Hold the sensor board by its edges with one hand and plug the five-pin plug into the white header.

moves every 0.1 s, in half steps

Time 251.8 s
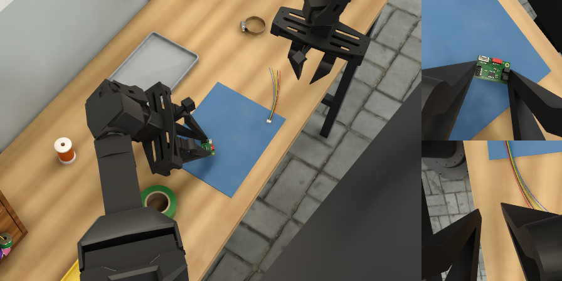C560 R543694394501600500408501538019 L503703363565576501505498400029

R416530432 L513400448501556448500
R433534446499498504500 L505428453501548455500
R452530463498500506500 L502442465503536463500
R472516481 L501458481503520478500
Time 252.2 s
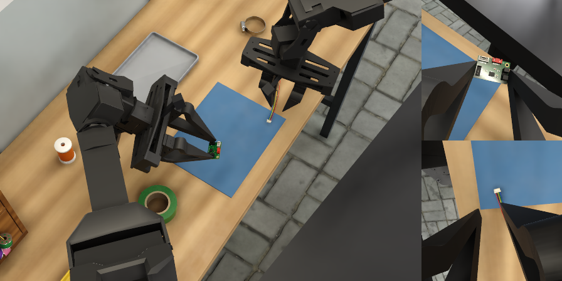C560 R533701385501600501407501537019 L505692354580557480476499403029

L499472494503510488500
L499480502
L499484504
R489488495
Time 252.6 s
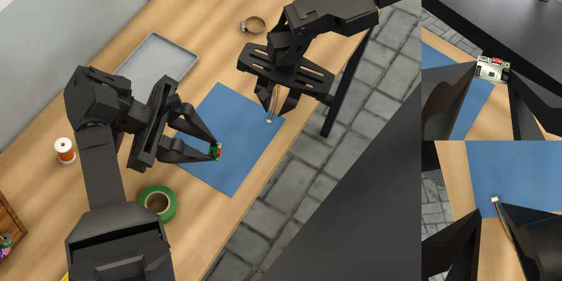C560 R532703385500600501407500538019 L505690353581553476472500404029

R492498502499496504500
R494508508498494503500
R496520514499492502500
R497530519497492501500
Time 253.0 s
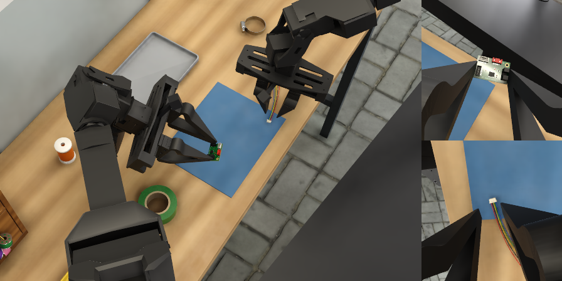C560 R532706386500600500406500534019 L505690353581553476472500404029

R494528516
R495522511
R495512504
hold
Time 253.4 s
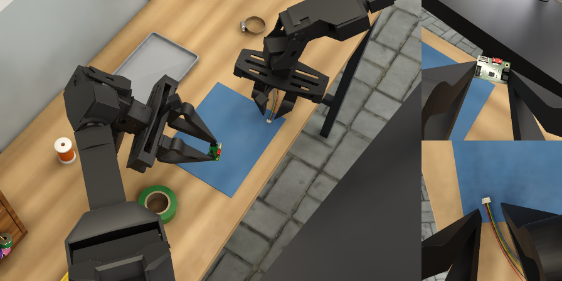C560 R531710387500600500406500533019 L505690353581553476472500404029

hold
hold
R499498497505502503500
R499500494509502504500
R500504493509502504500
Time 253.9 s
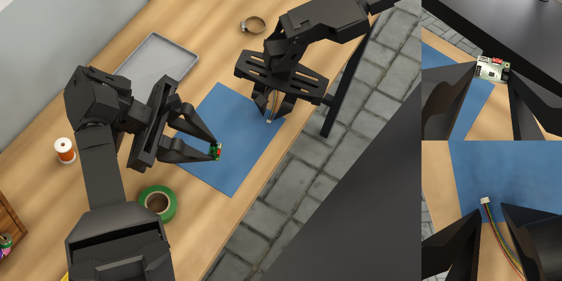C560 R531710388500600502406499534019 L505690353581553476472500404029

R499504490
R499506494
R498506499
hold
hold
